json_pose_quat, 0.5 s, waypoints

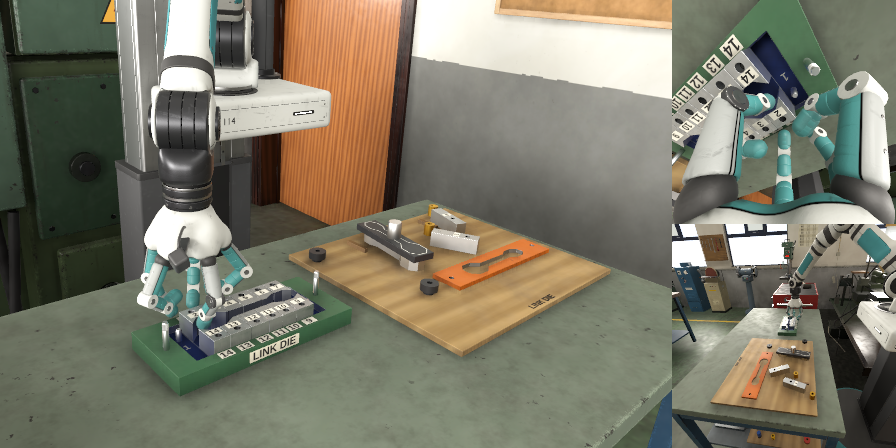R 509 -333 45, -1 0 -100, -100 -1 1, 40, tips 0 -31 147, 26 -8 108, 16 21 147, -15 21 147, -25 -9 108. Base. Camera 1150 -684 457, -68 64 -36, 67 74 6
{"arm": {"position": [0.509, -0.333, 0.045], "rotation": [0.003, 0.712, -0.702, -0.004], "gripper": 0.040, "thumb": [0.000, -0.031, 0.147], "index": [0.026, -0.008, 0.108], "middle": [0.016, 0.021, 0.147], "ring": [-0.015, 0.021, 0.147], "little": [-0.025, -0.009, 0.108]}, "base": [0.000, 0.000, 0.000]}

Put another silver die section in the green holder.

{"arm": {"position": [0.505, -0.275, 0.093], "rotation": [0.003, 0.778, -0.628, -0.003], "thumb": [0.000, -0.032, 0.147], "index": [0.026, -0.008, 0.109], "middle": [0.016, 0.021, 0.146], "ring": [-0.016, 0.021, 0.147]}}
